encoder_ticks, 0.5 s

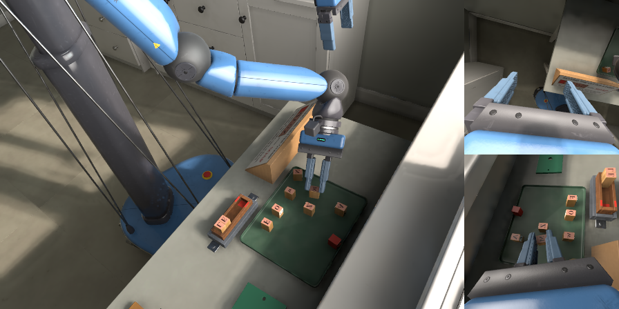R joints -4 21 51 140 92 119, 480 -334 60, -23 -67 -71, -95 32 0, 21. L joints -22 27 83 2 -101 168, 582 2 229, 14 -9 -99, -57 -82 0, 94. Torso joints 776. Base. Camera 400 -796 737, -12 64 -75, 99 1 -16
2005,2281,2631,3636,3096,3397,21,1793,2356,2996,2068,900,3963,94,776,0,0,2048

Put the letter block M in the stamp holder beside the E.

2044,2110,2968,3631,3258,3329,0,1793,2357,2994,2068,901,3962,94,776,0,0,2048
